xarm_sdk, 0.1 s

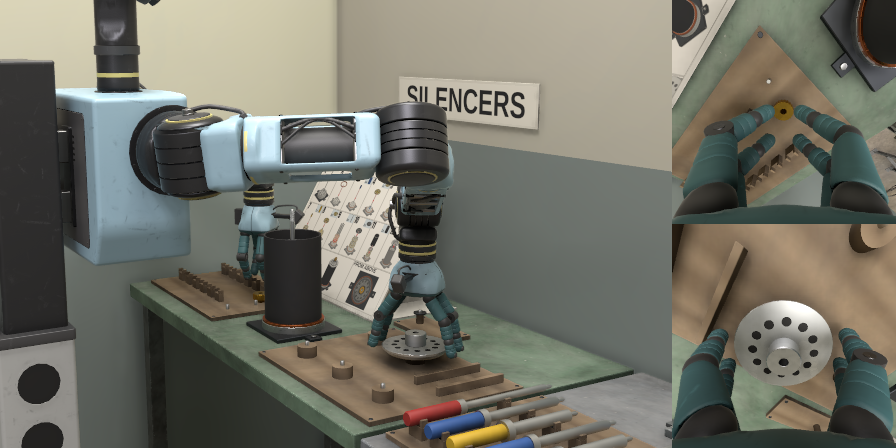R 466 -171 34, -1 0 -100, -57 82 1, 112, tips 19 -66 131, 19 65 131, -19 66 131, -19 -66 131. L 414 285 63, 0 0 -100, -73 -68 0, 19, tips 19 18 131, 19 -18 131, -19 -18 131, -19 18 131. Base. Camera -391 -1379 502, 50 85 -18, 86 -51 0
right.set_servo_cartesian([466.2, -170.9, 34.4, 179.6, -0.3, -145.4])
right.set_gripper_position(850)
right.move_thumb(19.0, -66.2, 131.1)
right.move_index(18.6, 65.5, 131.4)
right.move_middle(-18.6, 66.1, 131.5)
right.move_ring(-18.6, -65.6, 131.4)
left.set_servo_cartesian([413.7, 284.8, 62.6, 179.8, 0.1, -47.3])
left.set_gripper_position(147)
left.move_thumb(18.7, 18.0, 130.7)
left.move_index(18.6, -17.6, 131.2)
left.move_middle(-18.6, -17.7, 130.8)
left.move_ring(-18.6, 18.0, 130.9)
base.move(0.0, 0.0, 0.0)

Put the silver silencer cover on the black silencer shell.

right.set_servo_cartesian([466.3, -171.3, 30.4, 179.6, -0.1, -145.4])
right.move_index(18.6, 66.0, 131.7)
right.move_middle(-18.6, 66.0, 131.5)
right.move_ring(-18.6, -66.4, 131.3)
left.set_servo_cartesian([413.6, 284.6, 62.7, 179.7, 0.1, -47.3])
left.set_gripper_position(148)
left.move_thumb(18.7, 18.5, 130.7)
left.move_index(18.6, -17.5, 131.2)
left.move_middle(-18.6, -18.2, 131.0)
left.move_ring(-18.6, 17.4, 130.8)
